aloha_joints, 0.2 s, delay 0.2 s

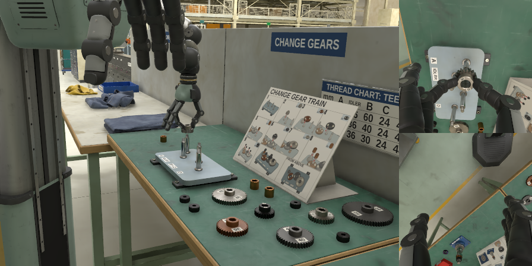R joints -6 122 11 129 -72 27 48, 375 -395 423, 0 0 -100, 0 100 0, 126, tips 0 -75 145, 23 74 147, 0 74 147, -23 74 147. L joints 83 122 -122 125 -56 -18 -54, 136 516 137, -1 0 -100, 78 63 -1, 21, tips 0 20 144, 23 -81 144, 0 -18 145, -23 -81 144. Torso joints 937. Base. Camera 553 -763 450, -27 93 -25, 96 28 2
[1.448, 2.135, -2.133, 2.187, -0.978, -0.306, -0.949, 0.17, 0.000, 0.020, 0.144, 0.023, -0.081, 0.144, 0.000, -0.018, 0.145, -0.023, -0.081, 0.144, -0.099, 2.135, 0.200, 2.250, -1.250, 0.478, 0.843, 1.00, 0.000, -0.075, 0.145, 0.023, 0.074, 0.147, 0.000, 0.074, 0.147, -0.023, 0.074, 0.147, 0.937, 0.000, 0.000, 0.000]

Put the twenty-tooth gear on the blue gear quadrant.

[1.447, 2.134, -2.148, 2.169, -0.959, -0.302, -0.968, 0.05, 0.000, -0.010, 0.129, 0.023, -0.081, 0.144, 0.000, 0.025, 0.118, -0.023, -0.081, 0.144, -0.099, 2.135, 0.199, 2.249, -1.250, 0.478, 0.843, 1.00, 0.000, -0.075, 0.145, 0.023, 0.074, 0.147, 0.000, 0.074, 0.147, -0.023, 0.074, 0.147, 0.937, 0.000, 0.000, 0.000]
